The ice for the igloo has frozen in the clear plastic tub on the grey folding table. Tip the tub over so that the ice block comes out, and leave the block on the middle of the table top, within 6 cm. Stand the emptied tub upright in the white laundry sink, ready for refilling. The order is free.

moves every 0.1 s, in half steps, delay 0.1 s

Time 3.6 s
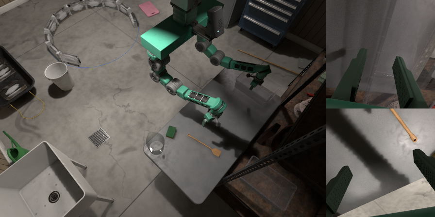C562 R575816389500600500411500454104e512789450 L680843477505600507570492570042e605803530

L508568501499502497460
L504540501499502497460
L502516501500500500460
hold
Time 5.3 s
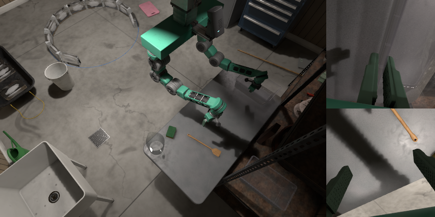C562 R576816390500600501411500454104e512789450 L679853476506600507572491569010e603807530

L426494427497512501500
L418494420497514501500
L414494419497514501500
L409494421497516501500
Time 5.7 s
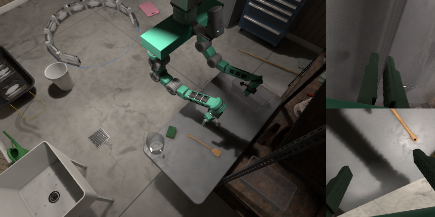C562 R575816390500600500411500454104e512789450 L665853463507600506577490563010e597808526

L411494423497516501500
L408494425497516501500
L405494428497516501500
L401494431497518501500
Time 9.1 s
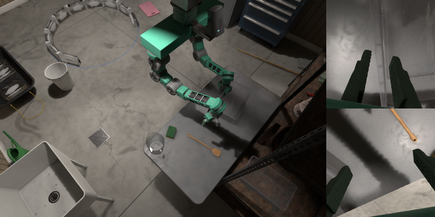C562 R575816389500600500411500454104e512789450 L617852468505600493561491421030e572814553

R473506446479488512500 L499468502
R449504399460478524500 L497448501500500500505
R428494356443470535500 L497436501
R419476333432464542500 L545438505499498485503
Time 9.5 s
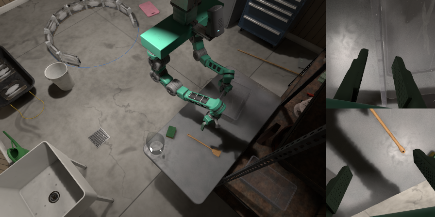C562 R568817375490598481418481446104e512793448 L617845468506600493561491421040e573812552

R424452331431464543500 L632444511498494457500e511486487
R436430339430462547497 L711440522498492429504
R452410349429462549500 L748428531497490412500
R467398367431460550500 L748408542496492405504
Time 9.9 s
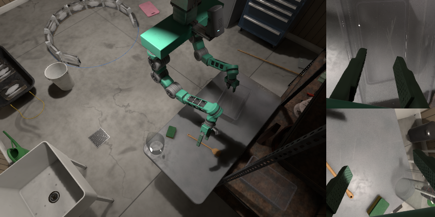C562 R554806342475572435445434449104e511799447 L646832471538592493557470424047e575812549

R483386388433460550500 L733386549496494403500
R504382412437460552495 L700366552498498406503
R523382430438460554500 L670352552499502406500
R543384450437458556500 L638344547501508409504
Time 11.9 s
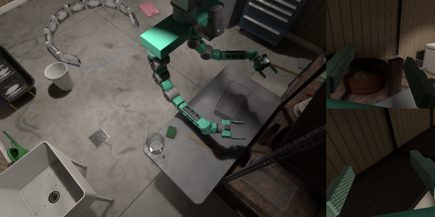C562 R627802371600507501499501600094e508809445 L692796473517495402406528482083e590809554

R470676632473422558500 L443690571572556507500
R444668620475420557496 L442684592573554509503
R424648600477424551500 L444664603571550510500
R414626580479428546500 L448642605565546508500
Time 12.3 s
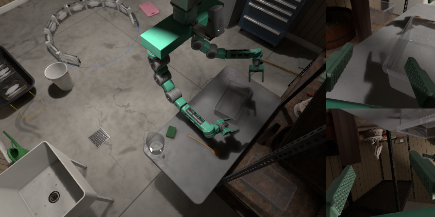C562 R620836396576547544446509584090e513806441 L680834488479542412407520531089e600806555

R421594555485442537500 L454604581553536506500
R435566534490456528500 L456576552540528506500
R462534516495476515500 L471540522522516504500
R483514505 L487518508510506501500
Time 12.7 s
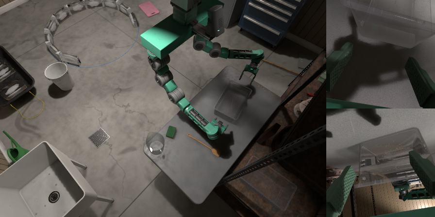C562 R606853406544566561419501558090e517803439 L671853502459565437417501555089e604804554

R497504503499496502500
hold
hold
hold
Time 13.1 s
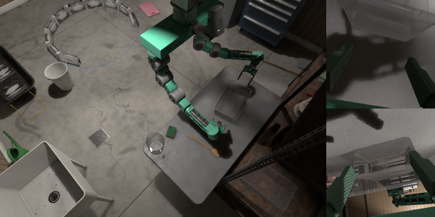C562 R605854406542567562417500556090e517802438 L670854503458567439417500556089e603804554

Re500504500 Le500502500
R501508498e500512500 L500508500e500510500
R501524498e500524500 L500524500e500524500
R500538500e500534500 L500538500e500534500
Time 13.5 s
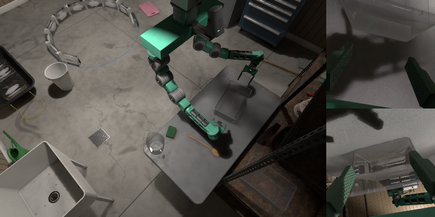C562 R605855406542567562417500556090e517805438 L670855503458567439417500556089e603806554

R499540502e499538502 L500542500e500538500
R500532500e499536502 L500532500e500536500
Re499524502 L500516500e500522500
hold
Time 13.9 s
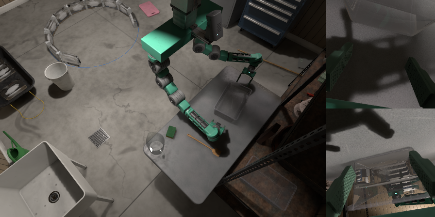C562 R605863406542567562417500556090e517812438 L670863503458567439417500556089e603813554

hold
R500502500
hold
hold
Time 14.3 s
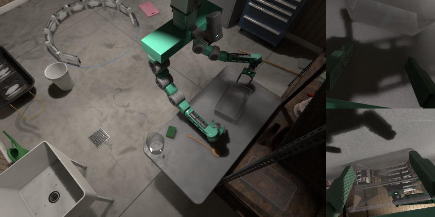C562 R605863406542567562417500556090e517812438 L670863503458567439417500556089e603813554

R508506513 L492506487
R518514528 L482514472
R528522542 L470522460
R532526547 L466526454
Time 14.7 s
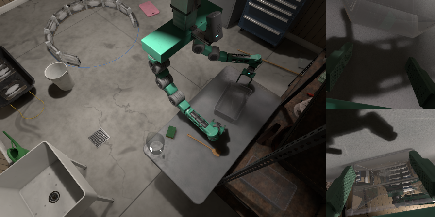C562 R607865410542567562417500556090e518813441 L668865499458567439417500556089e601814553

R534524548 L468524453
R529520544 L472520458
R527512537 L475512463
R522506533 L476506466
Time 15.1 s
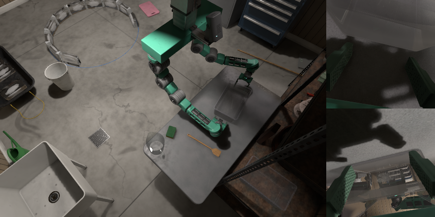C562 R614869419542567562417500556090e519815444 L662869490458567439417500556089e597817551

R518500528 L480500472
R518500526 L483498475498500499503
R522500529 L482498474
R523498530 L478496471
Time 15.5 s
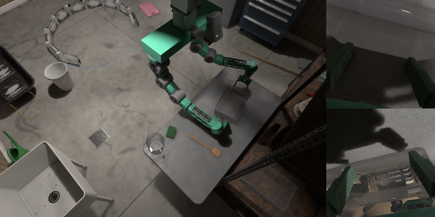C562 R615869421540569561417500555089e519815445 L660869487460569440417499555088e595817551

R524488528504502495500 L480488467
R524476523503502491500 L480476461489504500500
R526464509501504485500 L485464446484504497500
R532452492499504478500 L492454427479506493500
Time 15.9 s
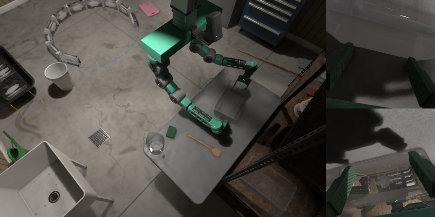C562 R614869421539570559417500555089e519815446 L659869488461571441417500555088e594817551

R538442471496504471500 L500450404473508486500
R539440457491506465500 L501448390469508480500
R533444448488506462500 L499450379466510477500
R533448444487506459500 L498452374464512475500
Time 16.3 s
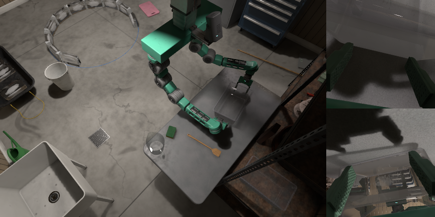C562 R614863410551570549420518557089e515816445 L662862475470570436420518557088e593818549

R534448440486504457500 L500452368463514474500
R535448438484504456500 L500452368461514473500
R535450438481502457500 L498456370461514473500
R532454439481502457500 L494458373463514472500
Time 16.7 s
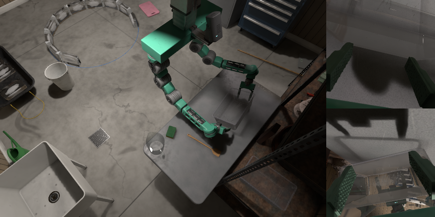C562 R614857394568564535430545555089e511818444 L665857456481564425430544556088e593819545

R532456439481500459500 L493458372463516472500
R533456437481500459500 L493456370463516474500
R534456436478500460500 L493460370463518474500
R534460436478500460500 L491460370463518474500
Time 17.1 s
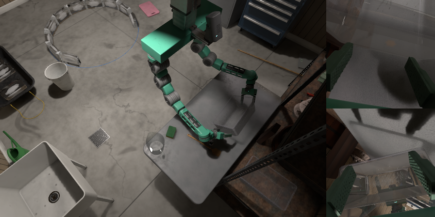C562 R614854377582553522444568548089e508818441 L668854437490552415444567548088e596819541

R531460437475498462500 L488462373463518472500
R530462439475498462500 L486464374465518473500
R531464443475498463500 L485466380465518473500
R533468448475496463500 L485470388465516473503
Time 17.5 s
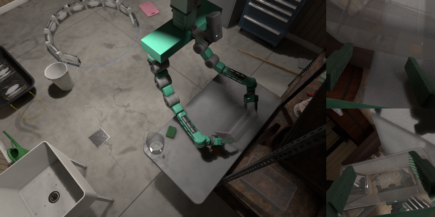C562 R613852361593537509463586535088e508817435 L670851418494536407463586536088e600818533

R534474459476496466500 L482476400467516473500
R533484472477494470500 L482484415470516477500
R534490489482494474500 L480492431475514481500
R534494499487492478500 L479496446481512483500
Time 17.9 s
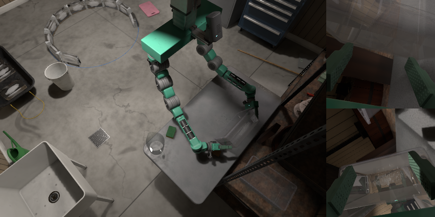C562 R613852350598520502480596519088e509814429 L671852406496519402481596519088e605816527

R533500510490492486500 L476504460487510489500
R531502515494492492500 L473510467491510495500
R531504522 L471512473
hold
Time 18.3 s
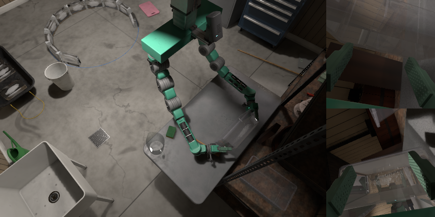C562 R614853348599512500488599512088e510811426 L672852403496512401488599512088e608814525

R527504525501492498500
R527504526
hold
R527496526498492495500 L470504477497506497500
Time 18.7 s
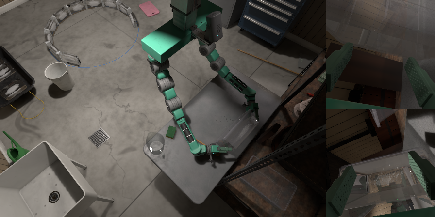C562 R614853348599512501488599512088e511811426 L672852403495512401488599512088e608815525

R527482526493492491500 L470490477492508493500
R527468525486492485500 L471474475486508486500
R527454525480492480500 L471460475479508482500
R531448522478492477500 L474456472480508480500
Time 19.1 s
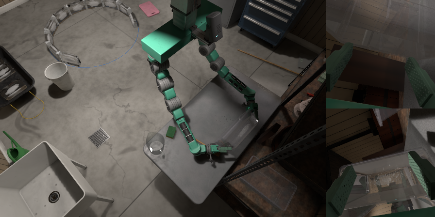C562 R613851348600507500493599507087e510813427 L672850404496506400494600506088e607816525

R534452518480492480500 L477458469481508483500
R535456515485490484500 L478464467486508486500
R535462515488490487500 L478468467491510490500
L476472466493510491500
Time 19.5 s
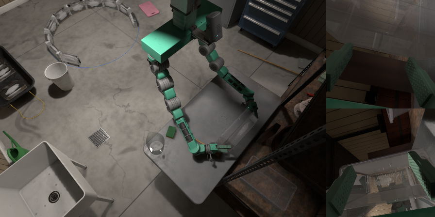C562 R613848349600500500500600499087e510813426 L671847404497498400501600498088e607816525

hold
hold
hold
hold
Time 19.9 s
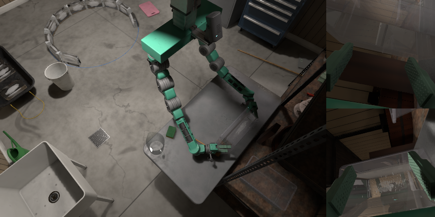C562 R613847349600498499502600498087e510812426 L671847404497497400502600497088e607816525

hold
hold
hold
hold
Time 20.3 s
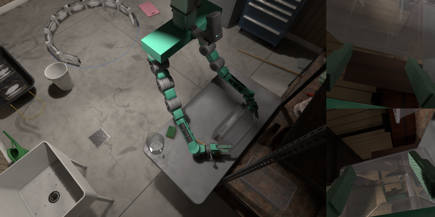C562 R614844347600497499503600496088e510812426 L672844403497495400505600495088e607816525

hold
hold
hold
hold
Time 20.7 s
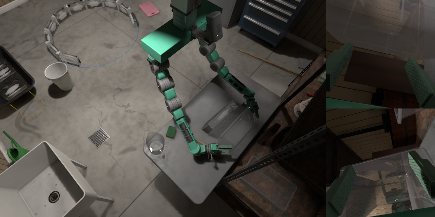C562 R614844347600497499503600496088e510812426 L672844403497496400504600495088e607816525

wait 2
R526498528 L470500477
R526488528e513490500 L470490477e500488487
R526474528e513474500 L470476477e500472487
R526460528e513456498 L472462477e503456486
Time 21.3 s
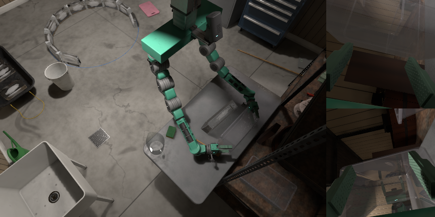C562 R614843347600497499503600496088e510811427 L672843403497496400504600496088e607815525

R529446527e513450500 L473450475e500448487
R527444526e513452500 L471446475e500450489
R527448526e513452498 L470452477e500450487
R526458528e514450496 L469460478e500450487
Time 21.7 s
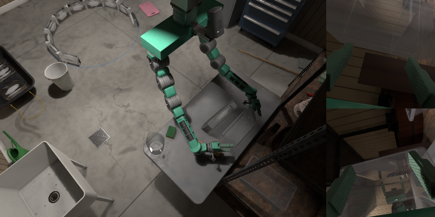C562 R614833347600497499503600496088e510803427 L672832403497496400504600496088e606806525

R526458528e514448496 L470462477e503448486
R527454526e514448496 L470458477e503446486
R527454526e514450496 L470458477e503448486
R527458526e514448496 L470460477e503450486
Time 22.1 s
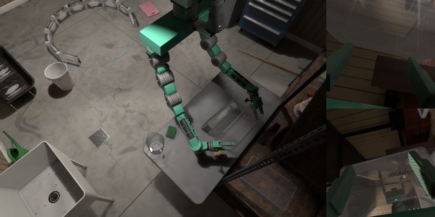C562 R614824347600497499503600496088e510794427 L672824403497496400504600496088e606797525

R526458528e514448496 L470460477e503450486
R526460528e515448495 L471462475e503448484
R527468526e516444491 L470470477e506444483
R527484526e517460489 L470488477
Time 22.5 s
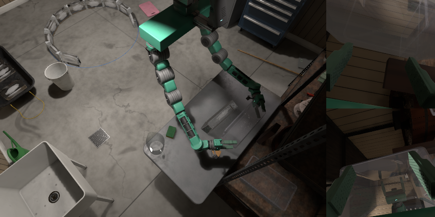C562 R614815347600497499503600496088e510785427 L672815403497496400504600495088e607788525

Re515478493
hold
hold
hold
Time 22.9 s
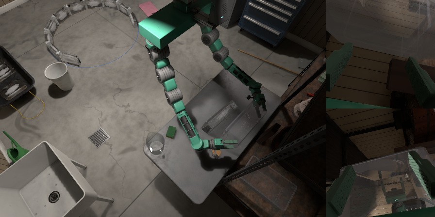C562 R614815347600497499502600496088e510783426 L672814403497496400504600495088e607786525

hold
L470500477
R526496528 L469496478
R525482530 L471482481
R524466534 L469468485
